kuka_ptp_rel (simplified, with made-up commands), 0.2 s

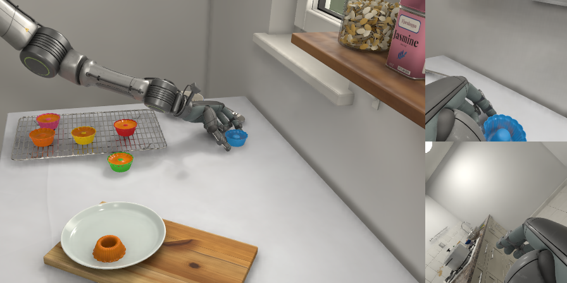R joints -13 55 125 -23 -42 162, 576 -537 330, 93 35 -7, 35 -94 1, 114, tips 18 -13 147, 25 124 148, 5 125 149, -15 125 145, -33 123 122. L joints 24 33 51 -19 -40 124, 745 704 18, 73 6 -68, 5 -100 -4, 56, tips 18 -4 148, 18 -103 149, 8 -52 87, -12 -48 74, -26 -47 67. Torso joints 785. Camera 1208 -381 629, -39 79 -47, 88 46 5

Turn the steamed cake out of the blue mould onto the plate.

L: GRIP(53.8)
L: SET_thumb({thumb_x -0.8, thumb_y -4.3, thumb_z 0.6})
L: SET_ring({ring_x 0.0, ring_y 0.0, ring_z 1.3})
L: SET_little({little_x -0.1, little_y 0.0, little_z 1.2})
